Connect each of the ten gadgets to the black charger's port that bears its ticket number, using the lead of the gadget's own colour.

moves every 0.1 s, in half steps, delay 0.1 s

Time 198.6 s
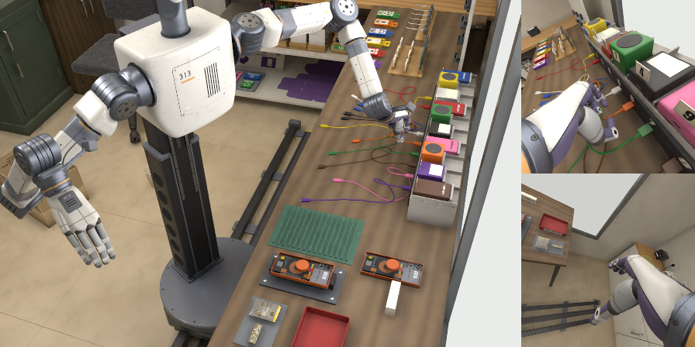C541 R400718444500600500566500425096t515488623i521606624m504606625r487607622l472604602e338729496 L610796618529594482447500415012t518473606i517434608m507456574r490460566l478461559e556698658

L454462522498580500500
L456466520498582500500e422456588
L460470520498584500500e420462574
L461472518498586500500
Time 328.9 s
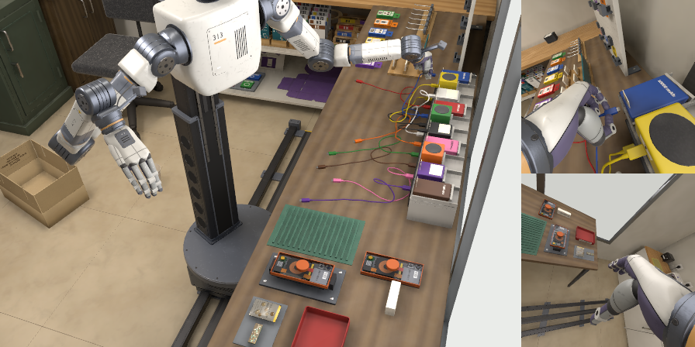C541 R419718494500600500566500425096t515488623i521606624m504606625r487607622l472604602e358729546 L652787698534594493469504405002t517466606i519442608m507455564r490457557l478458551e546756694

L508500497
L506500499
L506500497
L506500497
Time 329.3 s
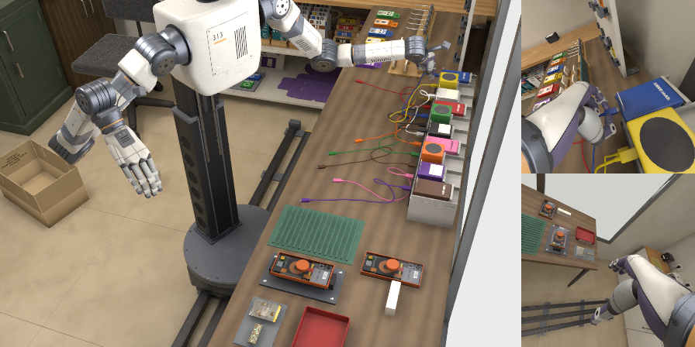C541 R419718494500600500566500425096t515488623i521606624m504606625r487607622l472604602e358729546 L654787697534594494470504405002t517466606i519442608m507455563r489457556l478458551e548755693

L508500497i501507497
L506500497t501494498i501508496
L506500497t502493497
Lt502492497i502510495
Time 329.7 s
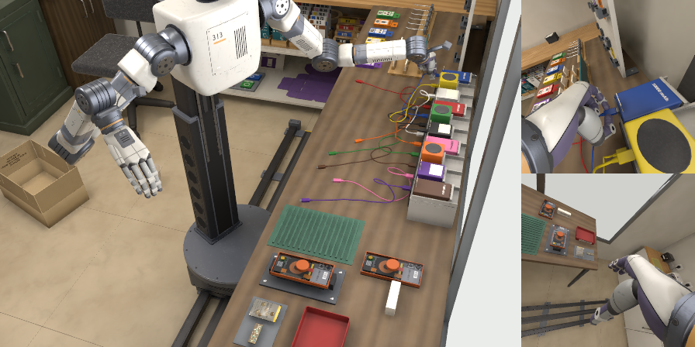C541 R418718494500600500566500425096t515488623i521606624m504606625r487607622l472604602e358729546 L654787697534594494470504405002t516466606i518442608m507455563r489457556l478458551e549755692

Lt502491496i502511494
Lt502490495i502512493
hold
Lt504484491i504517488m500500501
L504500498496498502500t504478486i505522483
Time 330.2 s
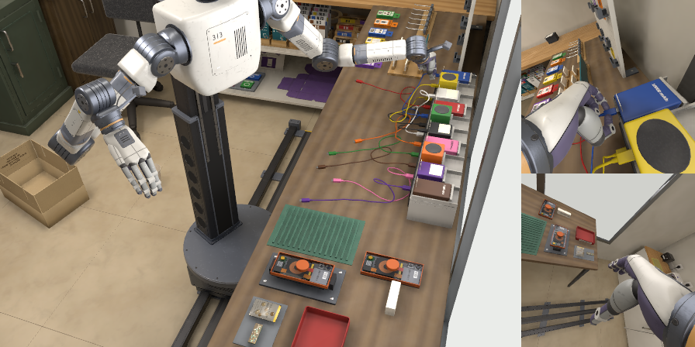C541 R418718494500600500566500425096t515488623i521606624m504606625r487607622l472604602e358729546 L655787697534594494470504405002t516466606i518442608m507455563r489457556l478458551e549755692

L504500498494496505500t505477486
L504500498492496505500i506523483m500500499
L504500496
L506500495
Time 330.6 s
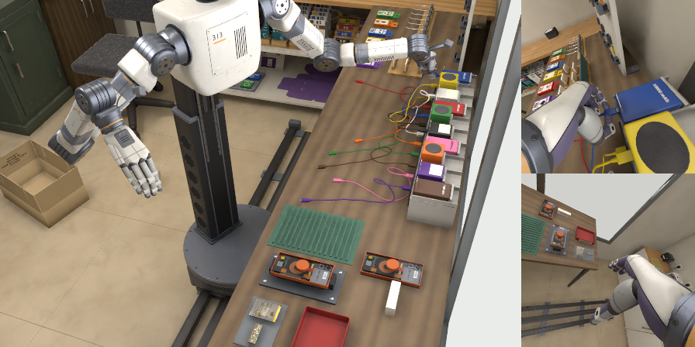C541 R418718494500600500566500425096t515488623i521606624m504606625r487607622l472604602e358729546 L654787697532594491473500404002t516465606i518442608m507455563r489457556l478458551e550754691

hold
L508500495498502502500
L510502495496500502500
L511500493494498503500
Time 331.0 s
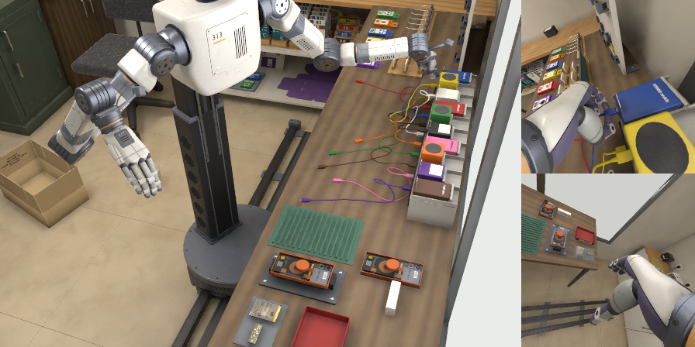C541 R418718494500600500566500425096t515488623i521606624m504606625r487607622l472604602e358729546 L654787697531595490472499404002t516465606i518442609m507455563r489457556l478458551e551754691

L513500493494498501500
L515500493494498503500
L511502493494498503500
L511502493494498503500
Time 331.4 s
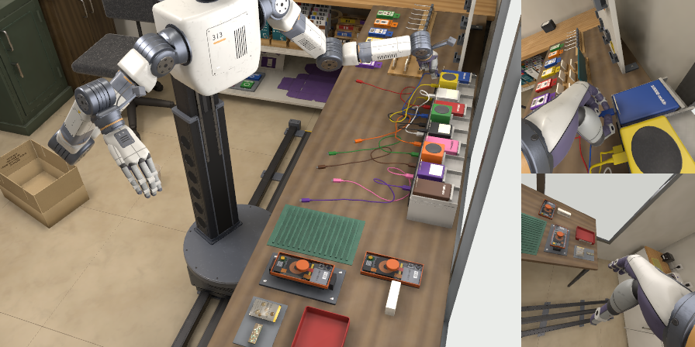C541 R418718494500600500566500425096t515488623i521606624m504606625r487607622l472604602e358729546 L656787696529595487474494404001t516465606i518442609m507455563r489457556l478458551e553753690

L511502493
L513502491496500500500
L513502491498500500500
hold
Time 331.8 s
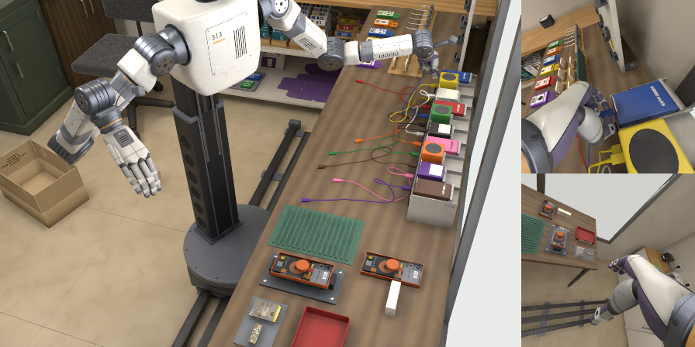C541 R418718494500600500566500425096t515488623i521606624m504606625r487607622l472604602e358729546 L657787696529594484475491403001t515465606i518442609m507455563r489457556l478458551e554752689

Lt507477486i506524481r500500499
hold
hold
L507500493502498498500
